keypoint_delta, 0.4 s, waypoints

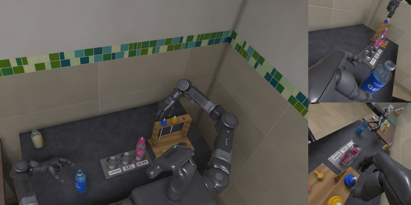R 216 1126 988, 0 100 0, -83 0 -56, 48, tips 15 15 124, 24 79 126, 6 78 125, -10 40 66, -21 39 59. L -274 1253 669, 81 53 -24, -28 0 -96, 80, tips 15 1 124, 24 -94 126, 6 -94 125, -10 -40 66, -21 -39 59. Base. Camera 1382, 10 71 69, 99 -13 0

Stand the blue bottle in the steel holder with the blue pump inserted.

R500514500500500500500500500t500500500i500500500m500500500r500500500l500500500 L519510494504501506500499498t500500500i500500500m500500500r500500500l500500499 B500500500
